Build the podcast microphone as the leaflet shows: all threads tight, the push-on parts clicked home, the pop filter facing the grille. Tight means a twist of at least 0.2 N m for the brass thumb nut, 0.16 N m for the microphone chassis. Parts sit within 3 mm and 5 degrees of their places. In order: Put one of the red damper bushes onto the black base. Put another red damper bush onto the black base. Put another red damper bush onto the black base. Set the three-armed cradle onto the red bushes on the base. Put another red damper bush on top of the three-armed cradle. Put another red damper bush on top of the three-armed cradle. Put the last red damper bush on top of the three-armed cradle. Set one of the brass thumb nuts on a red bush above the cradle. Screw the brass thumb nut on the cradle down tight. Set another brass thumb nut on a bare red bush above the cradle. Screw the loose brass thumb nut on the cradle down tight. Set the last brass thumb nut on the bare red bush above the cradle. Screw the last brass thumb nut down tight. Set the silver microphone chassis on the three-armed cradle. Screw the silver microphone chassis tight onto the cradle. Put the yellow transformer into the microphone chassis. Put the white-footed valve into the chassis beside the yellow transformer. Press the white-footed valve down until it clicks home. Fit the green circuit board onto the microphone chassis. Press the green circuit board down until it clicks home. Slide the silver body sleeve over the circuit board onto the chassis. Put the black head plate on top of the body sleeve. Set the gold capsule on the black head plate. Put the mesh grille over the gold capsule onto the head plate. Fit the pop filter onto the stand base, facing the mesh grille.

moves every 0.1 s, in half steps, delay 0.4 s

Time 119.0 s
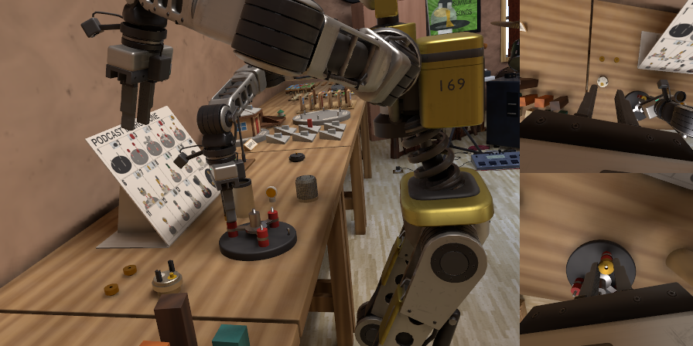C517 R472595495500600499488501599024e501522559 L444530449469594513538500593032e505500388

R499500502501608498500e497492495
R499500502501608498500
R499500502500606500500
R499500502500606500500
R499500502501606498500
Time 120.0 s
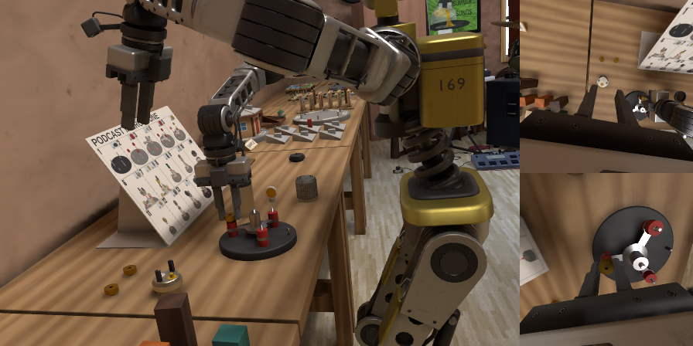C517 R472595495500600499596500473024e501520559 L444530449469594513538500593032e505500388

R499500502501606498500
R499500502500606500500
R499500502500606500500
R498500501500606500500
R498500501500606500500
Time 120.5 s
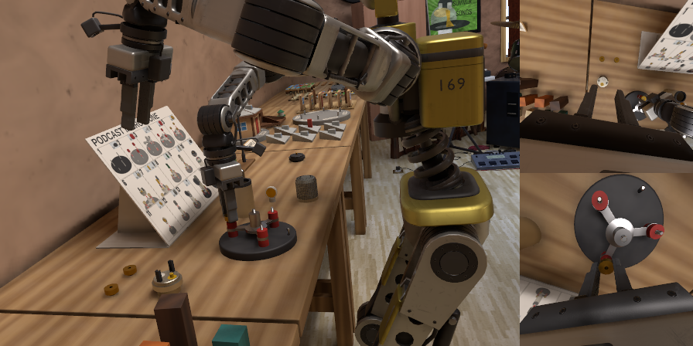C517 R472595495500600500530500405024e501518558 L444530449469594513538500593032e505500388

R498500501500608500500
R499500502500608500500
R499500502500606500500
R499500502500606500500
R498498501498600499500
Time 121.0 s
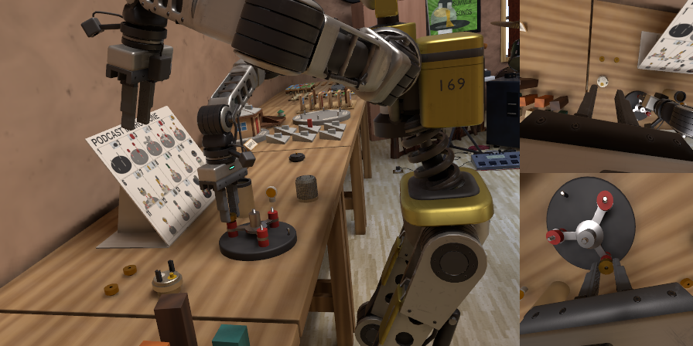C517 R472595495500600500446500416024e502516557 L444530449469594513538500593032e505500388

R498498501498562499500
R498498501500522500500
R499498502500504500500
hold
hold
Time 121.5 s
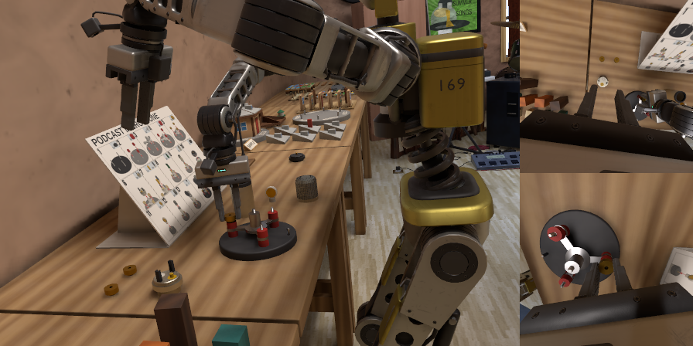C517 R472595495500600500400500507024e502514556 L444530449469594513538500593032e505500388

R498498501500500500511
hold
hold
hold
hold
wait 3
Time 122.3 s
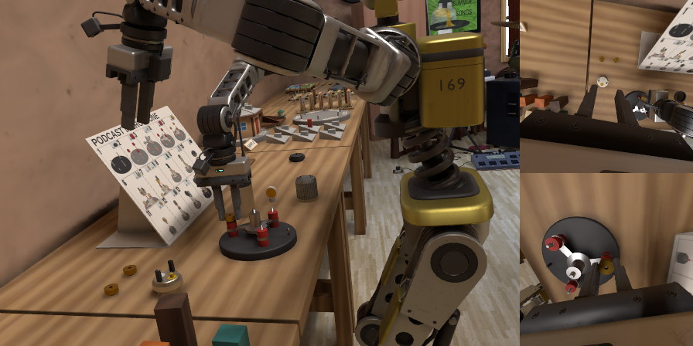C517 R472595495500600500401500517024e502514556 L444530449469594513538500593032e505500388

R502502499500492500500
R502502499500456500500
R500500500500416500500
R500500500500398500500
R500500500500394500500
